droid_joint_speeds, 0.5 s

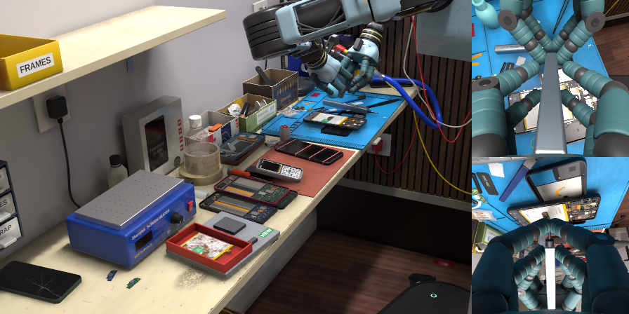R joints 66 55 -93 104 104 -44 -146, 431 -94 93, 0 64 -77, -100 1 0, 0, tips 19 -5 130, 19 5 130, -19 11 131, -19 -12 131. L joints 69 35 -97 100 -87 35 -126, 432 -42 104, 2 -69 -72, -100 -1 -1, 23, tips 18 20 131, 19 -19 131, -19 -16 130, -19 16 130. Torso joints 695. Base. Camera -528 1255 645, 66 -62 -42, -70 -71 -5

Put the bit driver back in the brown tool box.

[0.00, 0.00, 0.00, 0.00, 0.00, 0.00, 0.00, 1.00, 0.000, 0.000, 0.000, 0.000, 0.000, 0.000, 0.000, 0.000, 0.000, 0.000, 0.000, 0.000, 0.03, 0.08, 0.02, 0.07, 0.03, 0.03, -0.01, 0.74, 0.000, 0.006, 0.000, 0.000, -0.005, 0.000, 0.000, -0.007, -0.002, 0.000, 0.008, 0.000, 0.000, 0.000, 0.000, 0.000]
